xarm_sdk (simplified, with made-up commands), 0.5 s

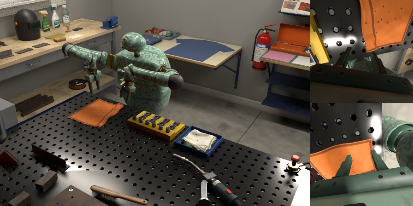R 386 -173 96, -3 5 -100, -100 0 3, 54. L 386 77 103, -2 -29 -96, -27 -92 28, 54. Base. Camera 1786 1235 1026, -74 -49 -47, -56 83 1
right.set_servo_cartesian([386.3, -172.8, 95.6, 178.2, 3.0, -90.1])
right.set_gripper_position(418)
left.set_servo_cartesian([386.0, 77.2, 102.8, 163.7, -3.2, -15.3])
left.set_gripper_position(420)
base.move(0.0, 0.0, 0.0)

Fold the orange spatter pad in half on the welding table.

right.set_servo_cartesian([406.5, -169.8, 114.1, 179.0, 3.1, -90.1])
left.set_servo_cartesian([409.0, 74.8, 121.6, 169.5, -5.7, -34.3])
base.move(-0.1, -0.3, 0.0)
